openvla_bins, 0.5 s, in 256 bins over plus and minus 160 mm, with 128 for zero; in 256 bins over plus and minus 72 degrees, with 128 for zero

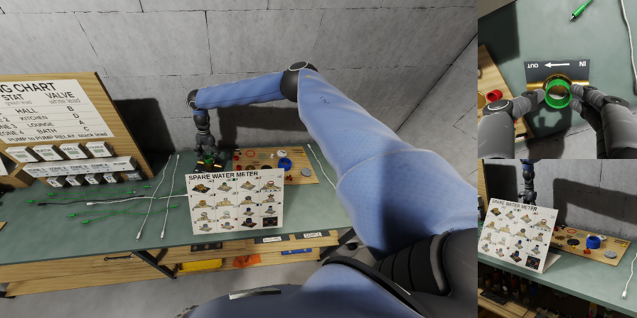R -180 -16 1017, 0 69 73, -94 -26 24, 44, tips 0 -34 177, 15 32 178, -15 33 178. Base. Head -16 46. Camera 826, 0 -69 -72

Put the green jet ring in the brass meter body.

128 138 140 128 128 128 49 128 128 128 128 128 128 128 128 128 128 128 128 128 128
